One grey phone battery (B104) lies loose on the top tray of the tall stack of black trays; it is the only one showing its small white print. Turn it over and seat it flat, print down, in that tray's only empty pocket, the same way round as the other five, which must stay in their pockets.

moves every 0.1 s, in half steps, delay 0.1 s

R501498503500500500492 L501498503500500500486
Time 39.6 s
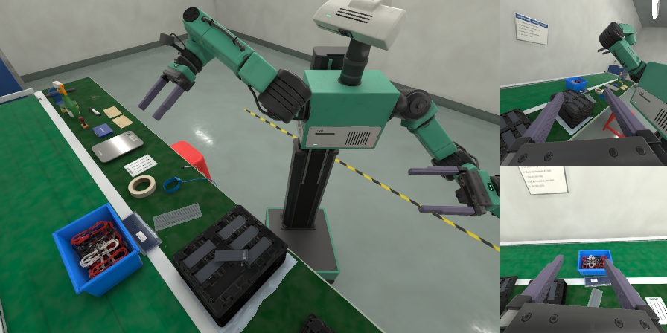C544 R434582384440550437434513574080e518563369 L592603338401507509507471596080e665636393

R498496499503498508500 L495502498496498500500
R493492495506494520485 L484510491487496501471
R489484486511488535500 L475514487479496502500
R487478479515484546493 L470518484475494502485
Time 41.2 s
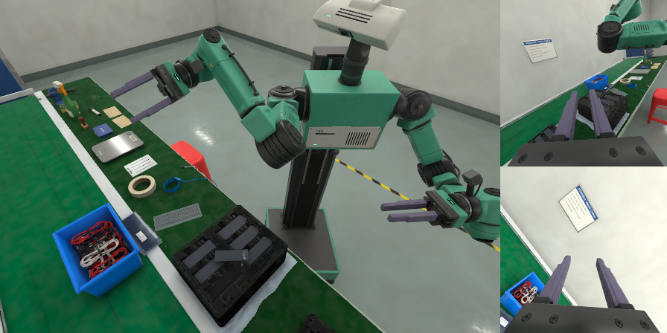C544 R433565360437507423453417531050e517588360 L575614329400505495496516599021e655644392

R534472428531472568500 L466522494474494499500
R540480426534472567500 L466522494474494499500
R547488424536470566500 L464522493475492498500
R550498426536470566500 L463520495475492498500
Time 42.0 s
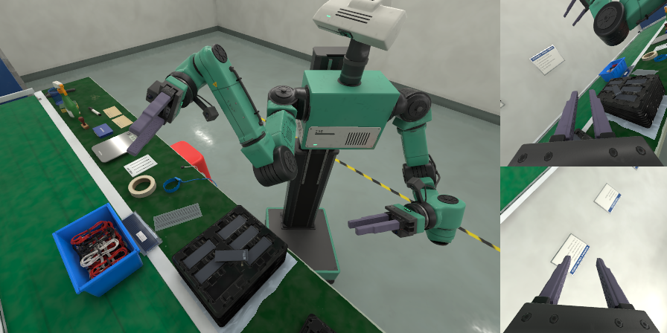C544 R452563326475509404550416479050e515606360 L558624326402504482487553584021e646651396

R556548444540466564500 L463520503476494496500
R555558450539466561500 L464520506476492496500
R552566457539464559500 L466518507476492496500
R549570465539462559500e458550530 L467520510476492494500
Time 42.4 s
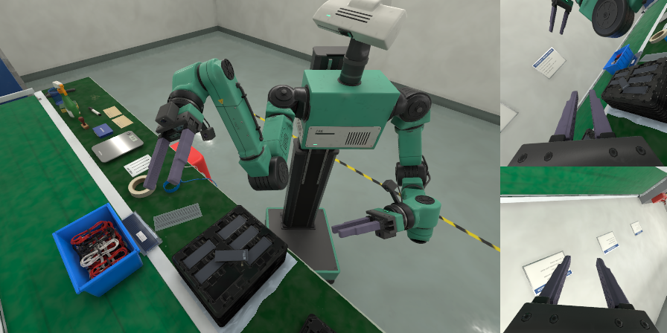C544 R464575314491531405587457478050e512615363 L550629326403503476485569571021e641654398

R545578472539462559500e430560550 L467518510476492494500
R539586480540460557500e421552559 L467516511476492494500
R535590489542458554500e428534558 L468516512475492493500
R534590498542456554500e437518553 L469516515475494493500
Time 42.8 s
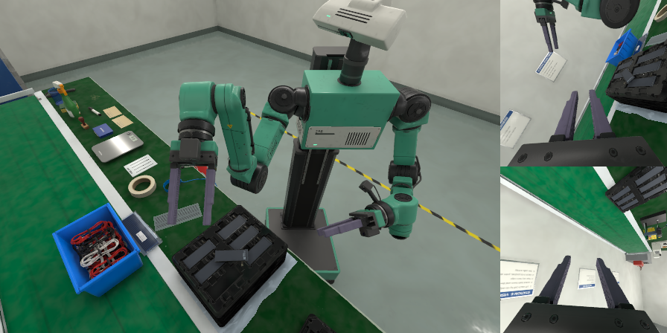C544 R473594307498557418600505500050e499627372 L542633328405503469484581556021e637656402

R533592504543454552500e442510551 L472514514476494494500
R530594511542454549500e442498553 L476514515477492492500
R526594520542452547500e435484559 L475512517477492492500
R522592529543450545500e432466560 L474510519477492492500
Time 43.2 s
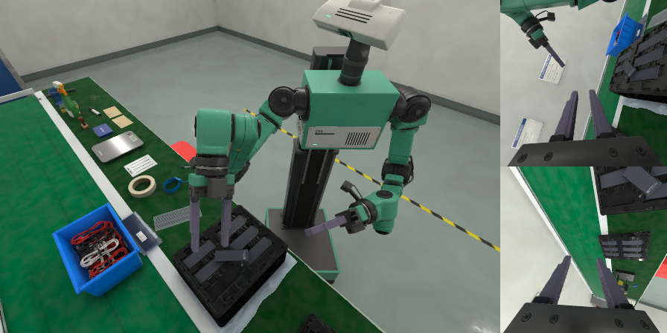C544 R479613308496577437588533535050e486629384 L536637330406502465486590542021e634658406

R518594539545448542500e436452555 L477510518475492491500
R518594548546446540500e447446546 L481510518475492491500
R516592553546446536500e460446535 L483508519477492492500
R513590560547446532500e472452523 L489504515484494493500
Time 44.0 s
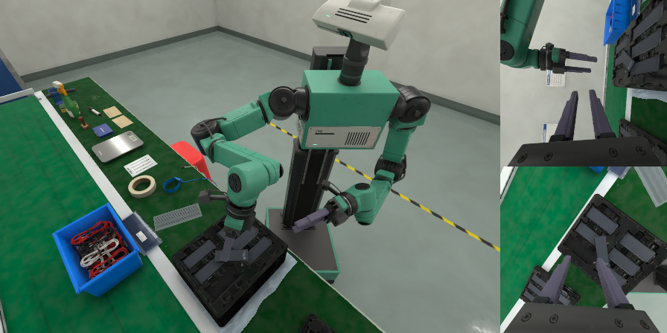C544 R484649325478596483521521595050e468614400 L528640335410501456493598516021e631659411

R502496501500500500500
R502496501
hold
hold
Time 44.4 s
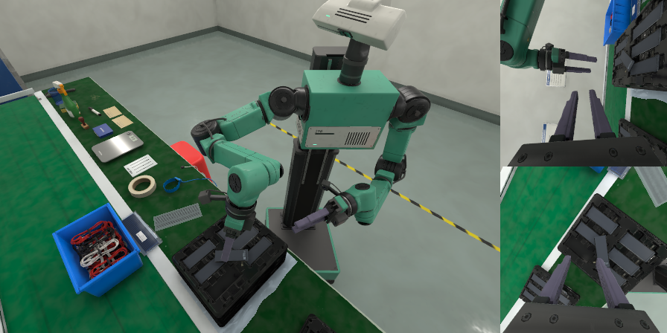C544 R484649325478596483521521595050e468614400 L528640335410501456493598516021e631659411

hold
R503496503 L503496503
hold
L503498503
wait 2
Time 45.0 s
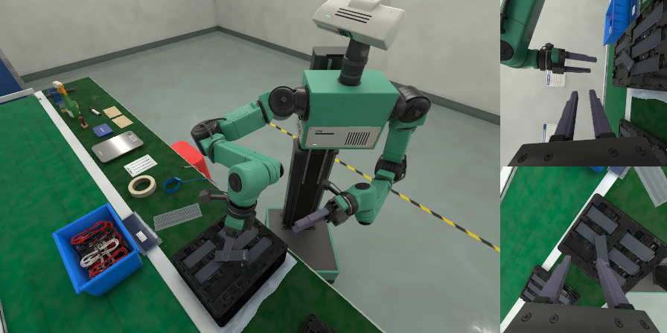C544 R485649325478596483521521595050e468614400 L529640336410501456493598516021e631659412

R504516511505494502500
R506538522510488507500
R507556529514484508500
R508566532520482509500
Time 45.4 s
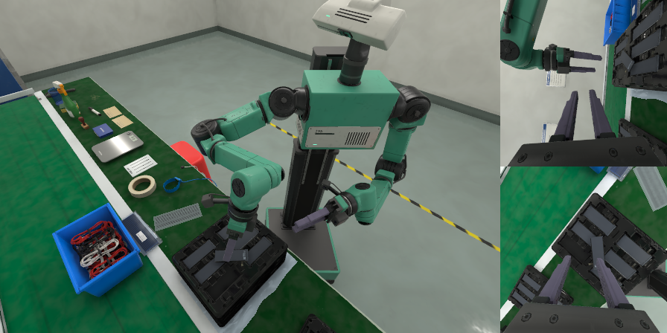C544 R485655328476596487515517597050e468614400 L529640336410501456493598516021e631659412

R502566529522480510500
R500564524522478510500
R500558520515484506500
R499546513507492503500
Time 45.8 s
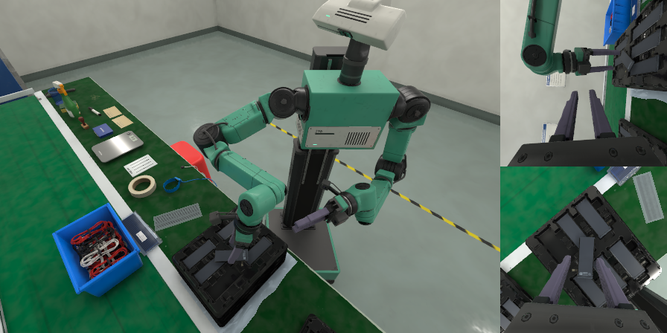C544 R485670333470596499499501600050e469618401 L529640336410501456493598516021e631659412

R499532508
R500518504
R499510502
hold
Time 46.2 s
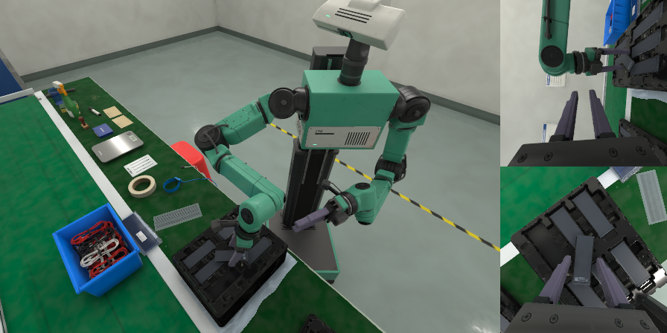C544 R485677335470595500497499600050e470620401 L529640336410501456493598516021e631659412

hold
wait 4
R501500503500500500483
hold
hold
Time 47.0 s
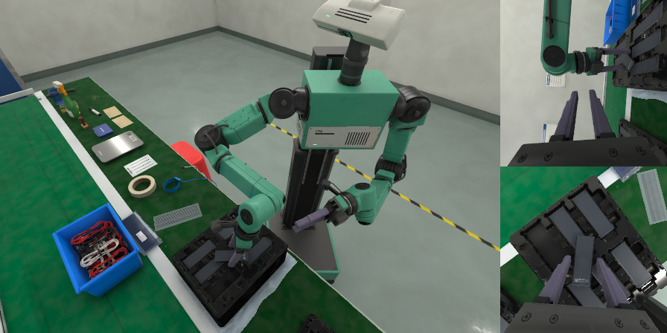C544 R484677335470595500497499600048e470620402 L529640336410501456493598516021e631659412

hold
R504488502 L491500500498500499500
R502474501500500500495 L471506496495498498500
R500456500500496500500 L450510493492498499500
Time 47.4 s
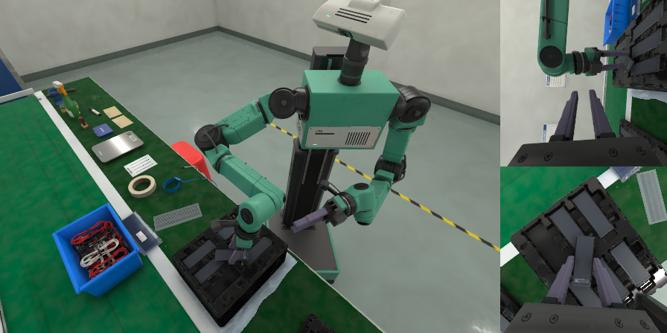C544 R485676335470595500497499600037e469620401 L527640335410501456494599515021e630659411

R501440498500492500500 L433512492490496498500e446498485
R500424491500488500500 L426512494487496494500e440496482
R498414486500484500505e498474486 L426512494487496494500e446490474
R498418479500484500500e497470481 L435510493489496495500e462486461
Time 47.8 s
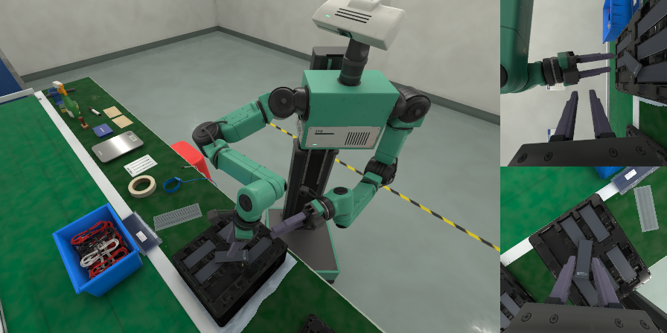C544 R484662333470595497489500599032e469616400 L511643333411500454496600507021e620659407

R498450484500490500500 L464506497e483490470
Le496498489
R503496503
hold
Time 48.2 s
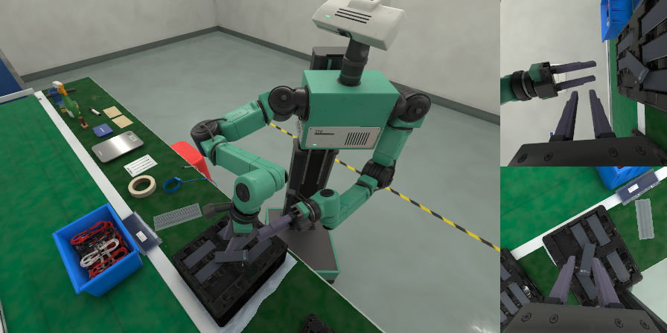C544 R483653330471595495483500599033e468612398 L504645332412500453498600503021e615657402

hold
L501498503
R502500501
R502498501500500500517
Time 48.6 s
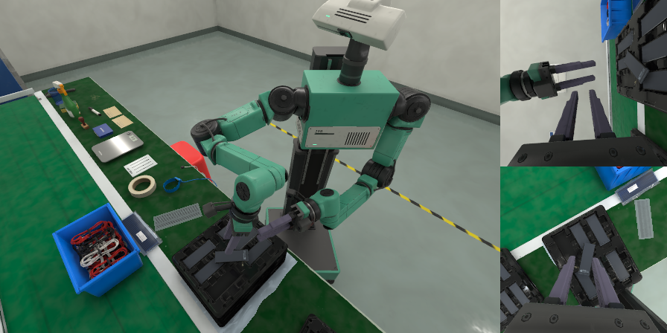C544 R484653330471595495483500599033e468612398 L504645332412500452498600503021e615657402

R504508506500502500500 L513498510
R507526510500504500500 L530498522498500499500
R510542513499506502500 L543500530496498498500
R511554516499510502500 L550500535
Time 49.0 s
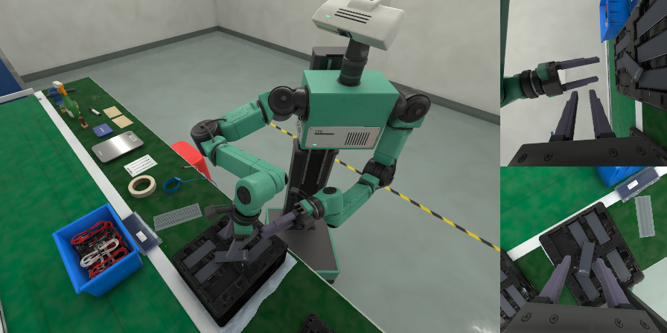C544 R484657331470595496485500599050e468613398 L508645335412500452499600502021e618658405

R507562514500512500500 L548498534498500499500
R504562511500510500500 L543498532496500498500
R501554507499506502500 L533500525
R499542506 L525500518
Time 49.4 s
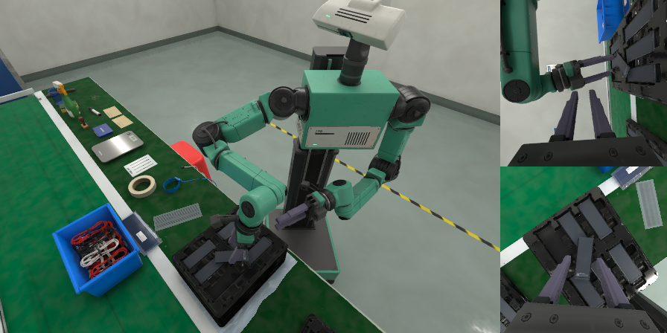C544 R485671334470595499493499600050e469616400 L518645342413500451500600500021e626660413

R500528504 L517498512
R499516502
R499508502
R501504503
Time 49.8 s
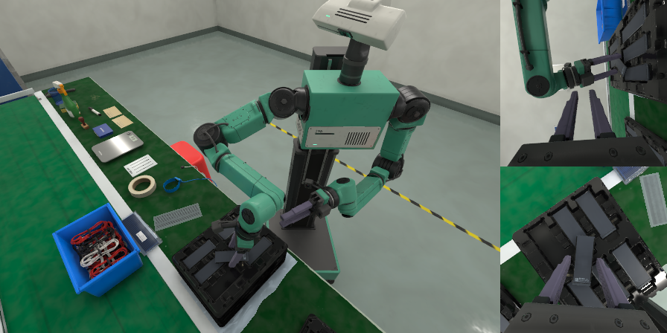C544 R485677334469595498494500600050e469618401 L521645344413500451500600500021e630660415

hold
hold
hold
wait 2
R502498501500502500483
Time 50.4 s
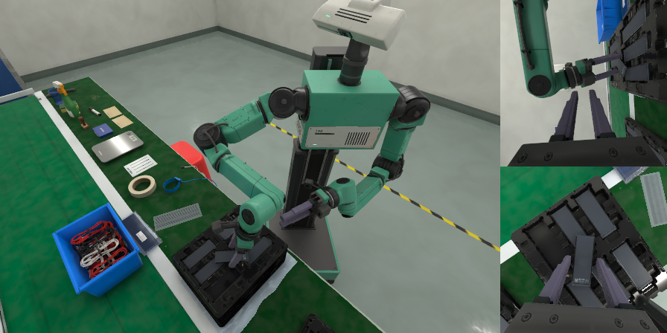C544 R485677334469595498493500600050e469618401 L521645344413500451500600500021e630660415

hold
R501498503
hold
R501494503 L497498501
R502480501500498500495 L484498493
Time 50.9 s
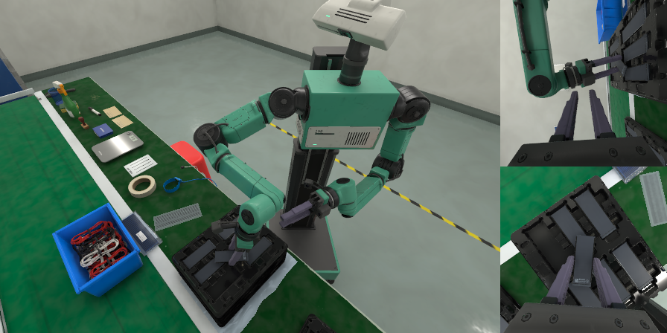C544 R485677334469595499494500600037e469618401 L521645344413500451500600500021e630660415

R500462500 L467500481
R499446497500494500500 L452500474e458496462
R501432494500490500500 L445500471e454492456
R499418488501488498500 L448498470e454488456
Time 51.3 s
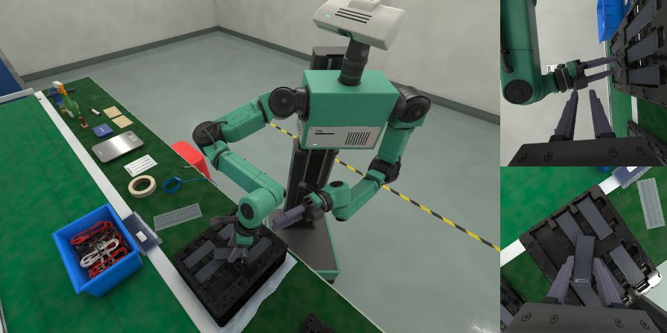C544 R484670334469595498492500600037e468616401 L514646340413500452499600500021e624660410

R497412483501486498500 L453498473e460486458
R496420479500486500500 L461498479e469486462
R495434476500488500500e504478476 L472498483499498497500e480486465
R494454478500492500500e502472481 L483498490e491488472
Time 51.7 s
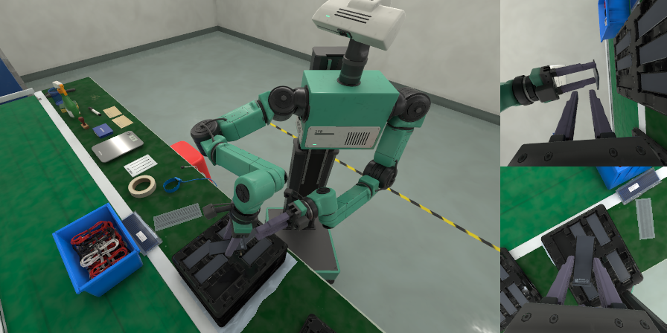C544 R483652330471595495482500598037e469613398 L502646333413500452500600500021e616657400

R495470482497494501500e501480487 L491500496500500500500e496492481
R498484490e501492494 L496498500e499494488
R501490498 Le498496495
R502494501500498500500
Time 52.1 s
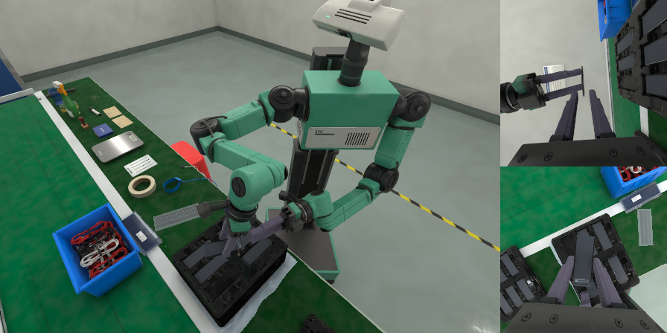C544 R482645325471595493477500597037e469608395 L499646332413500451500600500021e614655396

hold
hold
L487496494
L473494486499500497500
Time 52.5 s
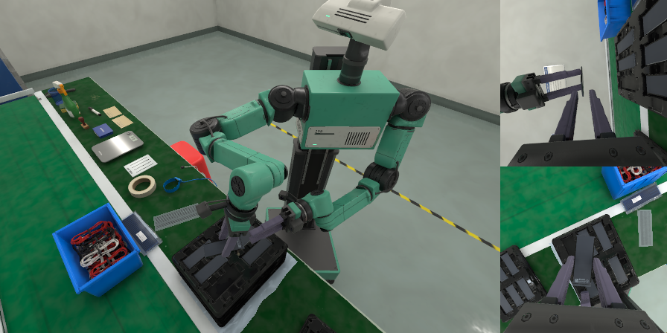C544 R482645325471595493476500597037e469608395 L499646332413500451500600500021e614655396

L468494484499502497500
L469496486
L477498488
L486498492
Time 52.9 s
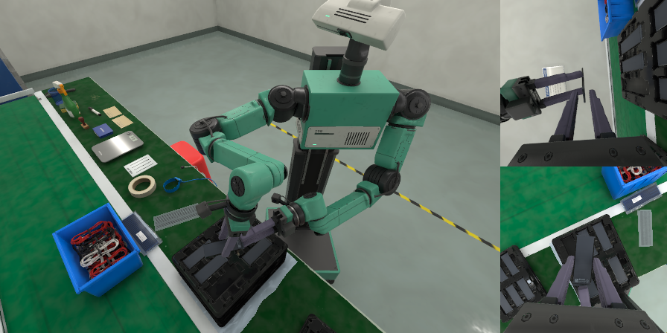C544 R482645325471595493476500597037e469608395 L493645328412501452501600499021e610649387

R503498503 L495498498
hold
hold
L503496503498500499478
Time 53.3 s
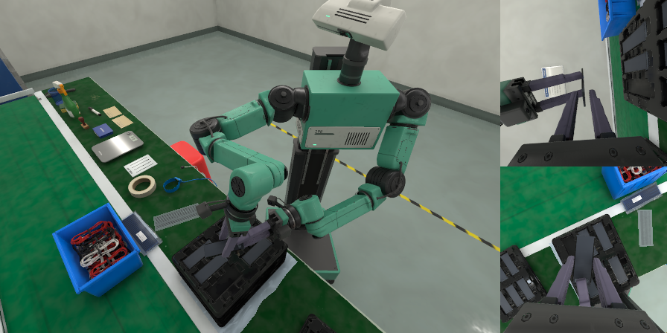C544 R482645325471595493476500597037e469608395 L490645326412501452501600499021e609646382

hold
hold
hold
hold
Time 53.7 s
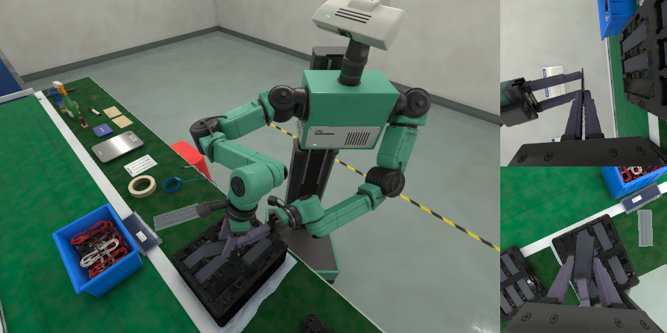C544 R482645325471595492476500597037e469608395 L490645326412501452502600499003e609646383

L503496503500500500500
hold
L503496503500500500500
hold
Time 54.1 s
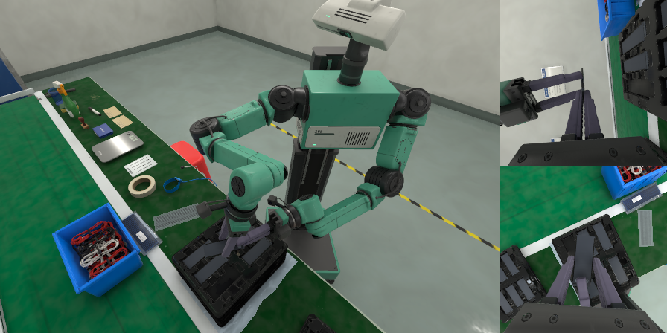C544 R482645325471595492476500597037e469608395 L490645326412501452502600499003e609646383

hold
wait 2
L502496505
L502494505
hold
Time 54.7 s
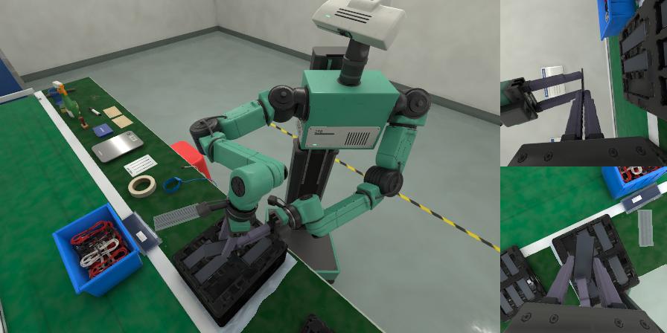C544 R482645325471595493476500597037e469608395 L490645326412502452502600499003e609647384

hold
hold
R504498502500500500515
hold
hold
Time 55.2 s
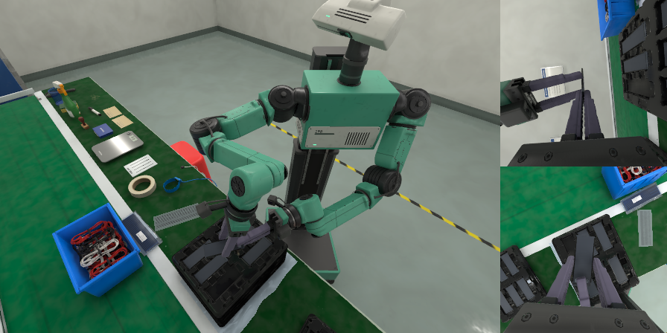C544 R482645325471595493476500597037e469608395 L490645326412502452502600499003e608647385

hold
R501488503
R504470502e501486494
R505462502500498500500e501480494 L503498503514500508500
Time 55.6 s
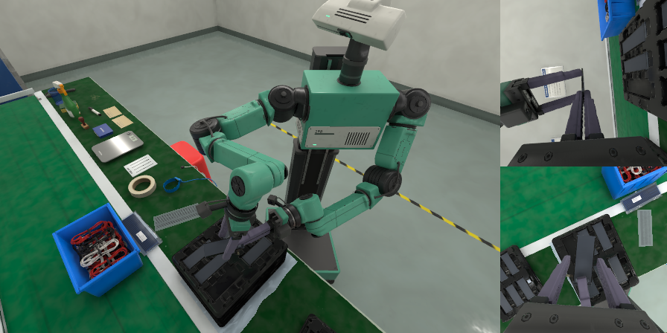C544 R482644325471595493476500597052e469608394 L490645327412501452502600499003e609647385

R504462502500492500500e499478497 L503496503542500523500e499498497
R505468498500486500500e498480499 L504496502565498535500e497502501
R502472495498482499500 L501496503581498545500e501496492
R500478491498480499500 L503498503590498549500e503492488
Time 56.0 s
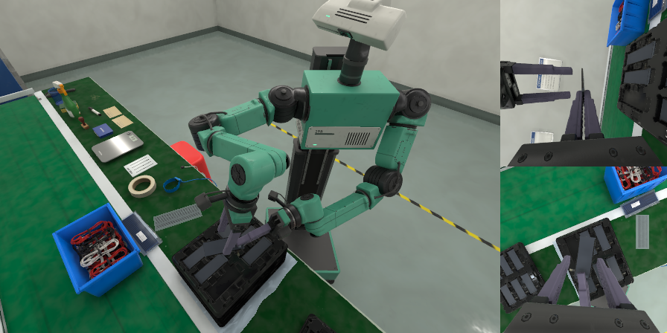C544 R483637325472595491472500596052e469603394 L490645327412502452490597521003e609647384

R500484489500478500500 L503496503591498551500e504494491
R501488487500478500500 L503496503591498551500e501496492
R500492485497480501500 L504496502593498552500e500496496
R499496487497480501500 L503496503593498552500e499496497
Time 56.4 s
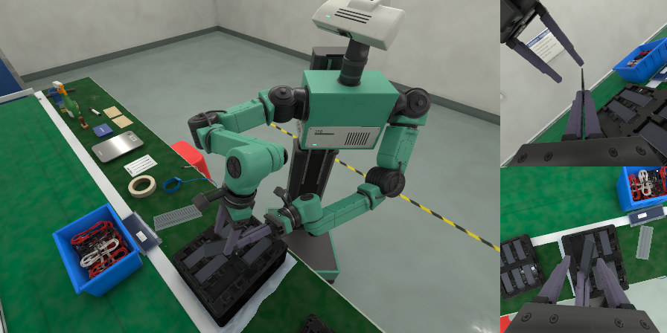C544 R482633322474596486455501589052e469602394 L490645327412501452457545579003e610646382

R500500491497480501500 L503496503594498550500e499498497
R501502494497480501500 L503496503592500549500e499498497
R503502497499480502500 L503498503591498551500e499498497
R506504501499482502500 L503498503593498552500e499498497
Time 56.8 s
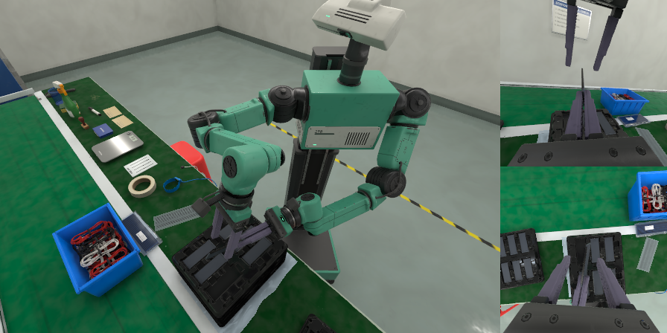C544 R482633319476595481442502581052e468602395 L490645327412502452454466582003e610646382

R505504502497486501500 L501496503593498552500e499498497
R505504504497490501500 L501496503588500548500e498498499
R505502504500494500500 L503496503581500545500e498500499
R505502504500496500500 L503498503565498535500e501500498
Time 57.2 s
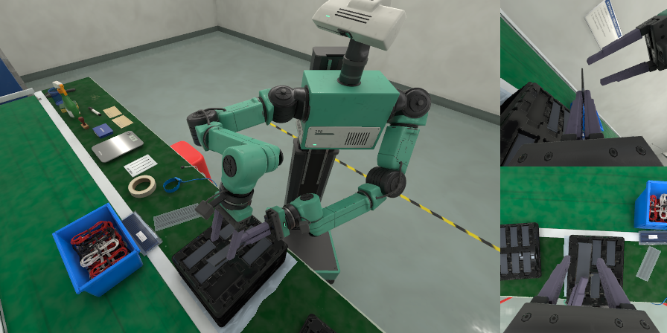C544 R482635319477595477434502575052e467602397 L490645327412501452475413543003e610646382

R504500502500496500500 L504498502542498523500
L503498503521500512500
L503496503
L503496503502500501500
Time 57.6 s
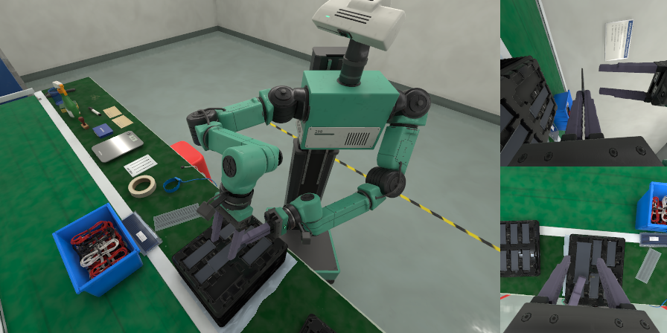C544 R483635319478595477431502572052e467602398 L490645327412501452498400501003e610646382

hold
R503498503 L501496503
hold
hold
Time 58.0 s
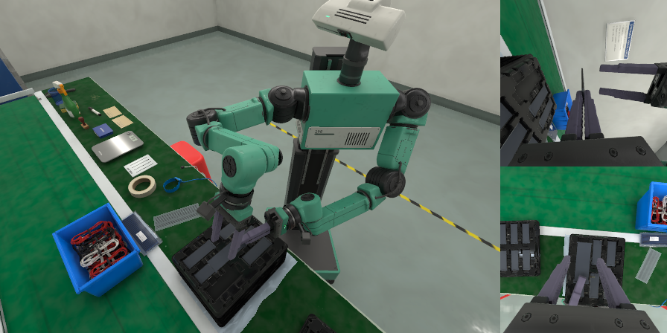C544 R483635319478595477431502572052e467602398 L490645327412502452498400500003e609646382

L503496503
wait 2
R499514497
R494530493
R494534493
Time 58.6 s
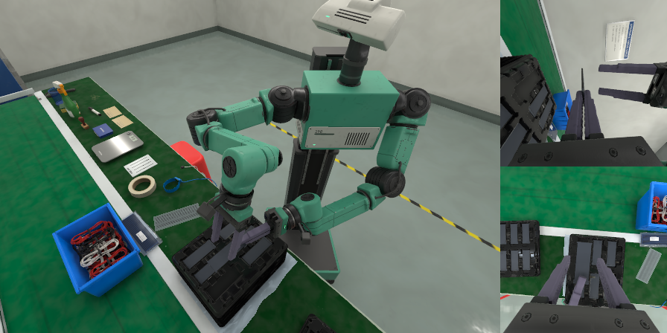C544 R483637319478595477431502572052e467602398 L490645327412502452498400500003e609646382

R496530494
R497520497
R498512499
hold
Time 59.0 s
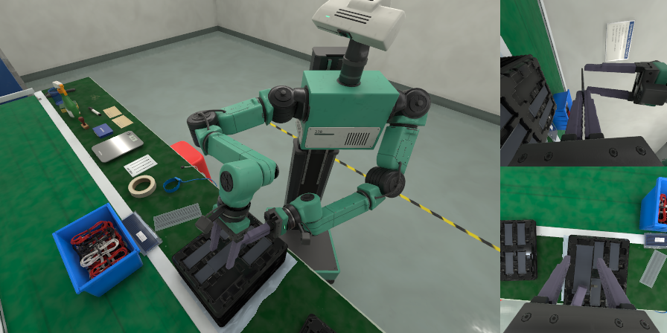C544 R481643317478595477431502572052e467604398 L490645327412502452498400500003e609646383

R501502503
hold
R502498501500500500481
hold
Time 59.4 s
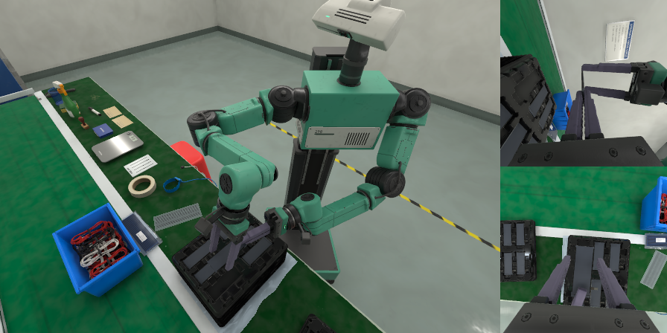C544 R481645317478595477431502572052e467604398 L490645327412502452498400500003e609646383

hold
R503498503
hold
hold
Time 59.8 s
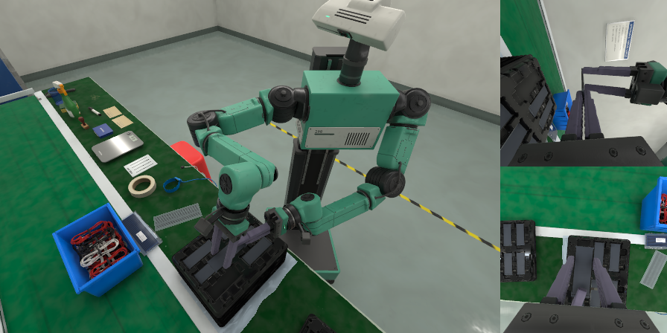C544 R481645317478595477431502572037e467604398 L490645327413502452498400500003e609646383

R503498503500500500495
hold
hold
L503496503500500500519
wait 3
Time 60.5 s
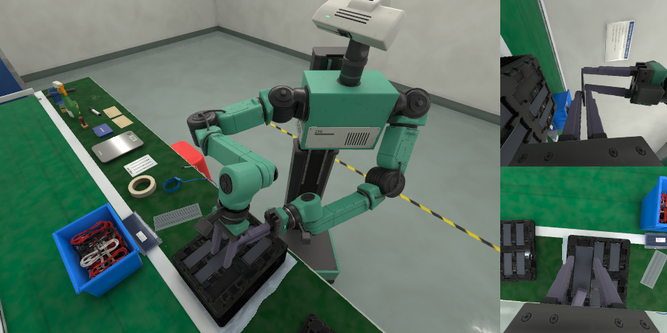C544 R481645317478595477431502572037e467604398 L490645327412502452498400500007e610646383

L514494508
L535492520497500501500
R495502496497500501500 L558488532
R484514486495500498500 L575482542
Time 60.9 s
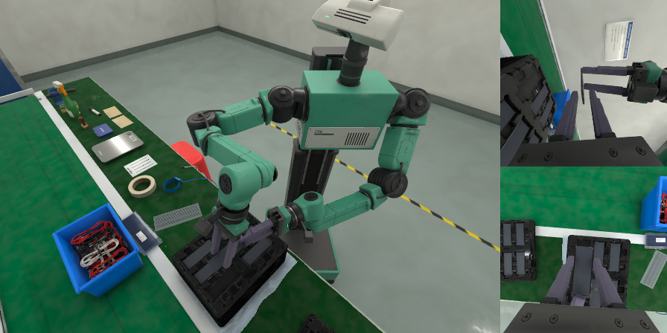C544 R481645317478595477431502572037e467604398 L493645328412501452498400501022e614647383

R481536483493500497500 L577480543502500501500
R485562485491498496500 L566472538
R490576489491498496500 L552470532
R496578494493498497500 L538474523
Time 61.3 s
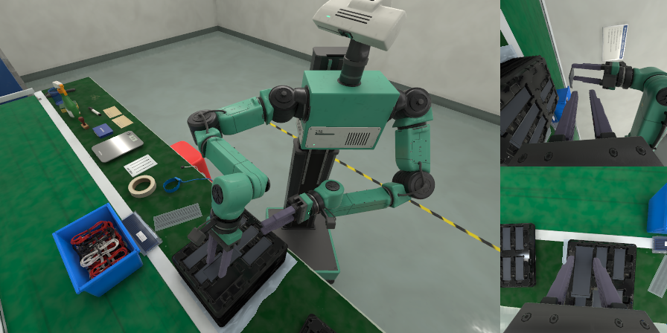C544 R477653313481594473431507572037e466605400 L509640337412502452498400500022e632645379

R501564498 L524480515
R503542499496500498500
R502522501
R501510503
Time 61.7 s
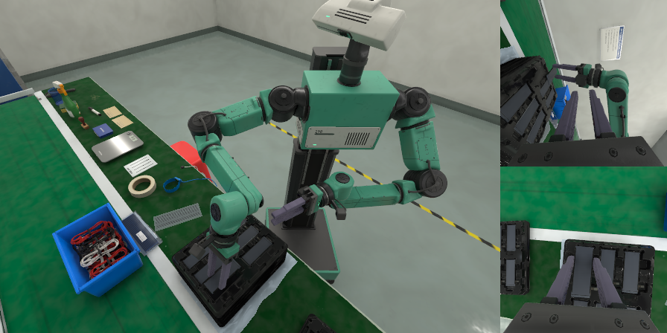C544 R476668312483594469430511571037e466608402 L514637340412502452498400500022e638643379

hold
hold
R504498502
hold
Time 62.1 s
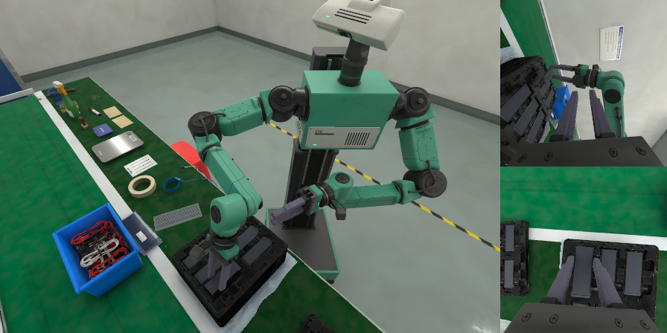C544 R476669312483593469431511571037e466608402 L514637340412501452498400500022e638643379

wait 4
L502498501
hold
hold
hold
R501510503
R501524503
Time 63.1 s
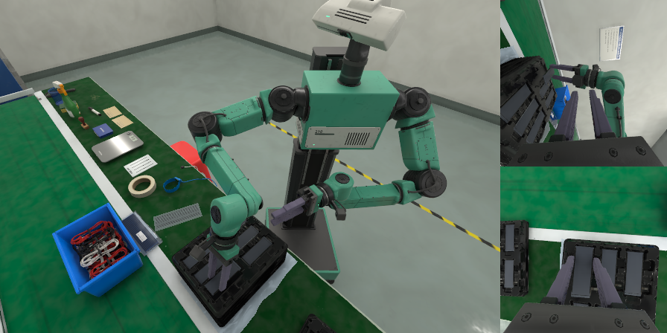C544 R476669312483593469431511571037e466609402 L514637340412501452498400500022e638643379

R502526501
R502520501
R504514502
R503510503
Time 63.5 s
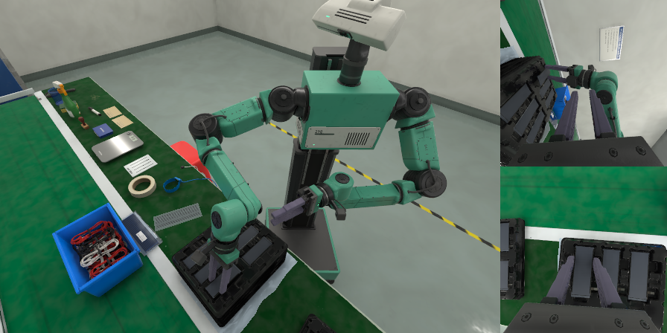C544 R476675312483594469431511571037e466610402 L514637340412501452498400500022e638643379

R501506503500500500500
R502506501
R502506501
R501504503
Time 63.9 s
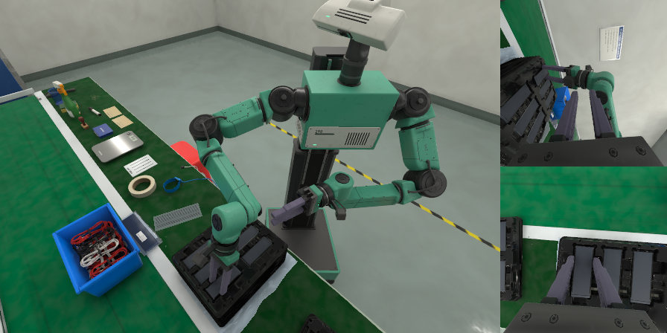C544 R476677312483594469431511571037e467611402 L514637340412501452498400500022e638643379

hold
hold
hold
R502498501500500500510
R502498501500500500509
